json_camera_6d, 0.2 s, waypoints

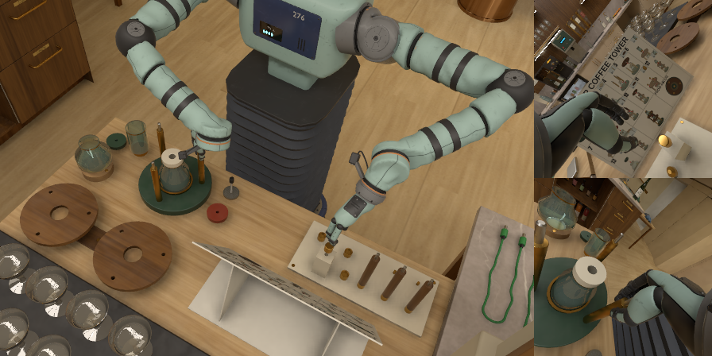R -181 -65 1253, -9 61 79, -34 -76 55, 10, tips 12 28 104, 17 50 106, 3 50 105. L 161 121 1043, -8 61 79, 69 -54 49, 30, tips 10 -18 104, 17 -61 106, 3 -61 105. Base. Camera 1115, 8 -61 -79
{"right": {"position": [-0.181, -0.065, 1.253], "rotation": [-0.937, 0.220, -0.272, -0.339, -0.761, 0.553], "gripper": 0.010, "thumb": [0.012, 0.028, 0.104], "index": [0.017, 0.050, 0.106], "middle": [0.003, 0.050, 0.105]}, "left": {"position": [0.161, 0.121, 1.043], "rotation": [-0.724, -0.582, 0.371, 0.685, -0.541, 0.487], "gripper": 0.030, "thumb": [0.010, -0.018, 0.104], "index": [0.017, -0.061, 0.106], "middle": [0.003, -0.061, 0.105]}, "base": [0.000, 0.000, 0.000]}

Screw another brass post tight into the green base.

{"right": {"position": [-0.181, -0.065, 1.254], "rotation": [-0.993, -0.116, -0.003, 0.089, -0.782, 0.617], "gripper": 0.000, "thumb": [0.016, 0.053, 0.094], "index": [0.016, 0.032, 0.098], "middle": [0.004, 0.043, 0.102]}, "left": {"position": [0.161, 0.121, 1.043], "rotation": [-0.723, -0.583, 0.370, 0.685, -0.541, 0.487], "gripper": 0.030, "thumb": [0.010, -0.018, 0.104], "index": [0.017, -0.061, 0.106], "middle": [0.004, -0.061, 0.106]}, "base": [0.000, 0.000, 0.000]}
